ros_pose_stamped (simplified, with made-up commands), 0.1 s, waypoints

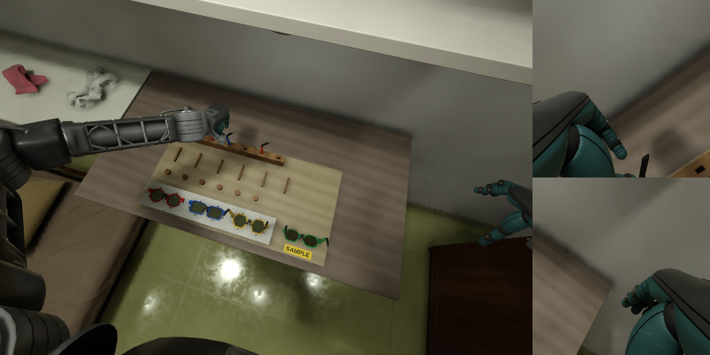R 449 -410 341, 0 0 -100, 100 0 0, 96, tips 15 -12 123, 21 106 124, 4 106 125, -13 107 122. L 583 283 167, 9 2 -100, -100 1 -9, 9, tips 15 -29 124, 15 -64 125, 6 -44 74, -10 -40 66. Base. Head 17 69. Camera 213 16 821, 35 11 -93, 30 -96 0
right_pose: {position: {x: 0.4492, y: -0.4095, z: 0.3413}, orientation: {x: 0.707, y: 0.707, z: 0.000, w: 0.000}}
right_gripper: {position: 0.0960}
right_thumb: {thumb_x: 0.0150, thumb_y: -0.0121, thumb_z: 0.1231}
right_index: {index_x: 0.0211, index_y: 0.1057, index_z: 0.1242}
right_middle: {middle_x: 0.0040, middle_y: 0.1063, middle_z: 0.1253}
right_ring: {ring_x: -0.0125, ring_y: 0.1067, ring_z: 0.1216}
left_pose: {position: {x: 0.5833, y: 0.2833, z: 0.1667}, orientation: {x: -0.702, y: 0.710, z: -0.026, w: 0.038}}
left_gripper: {position: 0.0092}
left_thumb: {thumb_x: 0.0150, thumb_y: -0.0294, thumb_z: 0.1241}
left_index: {index_x: 0.0152, index_y: -0.0637, index_z: 0.1250}
left_middle: {middle_x: 0.0065, middle_y: -0.0437, middle_z: 0.0741}
left_ring: {ring_x: -0.0096, ring_y: -0.0399, ring_z: 0.0665}
base: {forward: 0.0000, left: 0.0000, turn_left: 0.000}
head: {pan: 0.301, tilt: 1.201}

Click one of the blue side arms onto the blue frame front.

right_pose: {position: {x: 0.4487, y: -0.4096, z: 0.3412}, orientation: {x: 0.707, y: 0.707, z: 0.000, w: 0.000}}
right_thumb: {thumb_x: 0.0149, thumb_y: -0.0120, thumb_z: 0.1231}
left_pose: {position: {x: 0.5906, y: 0.2859, z: 0.1640}, orientation: {x: -0.714, y: 0.699, z: -0.022, w: 0.043}}
left_gripper: {position: 0.0096}
left_thumb: {thumb_x: 0.0149, thumb_y: -0.0290, thumb_z: 0.1240}
left_index: {index_x: 0.0149, index_y: -0.0640, index_z: 0.1250}
left_middle: {middle_x: 0.0064, middle_y: -0.0436, middle_z: 0.0736}
left_ring: {ring_x: -0.0096, ring_y: -0.0399, ring_z: 0.0666}
base: {forward: 0.0000, left: -0.0005, turn_left: 0.000}
head: {pan: 0.306, tilt: 1.198}
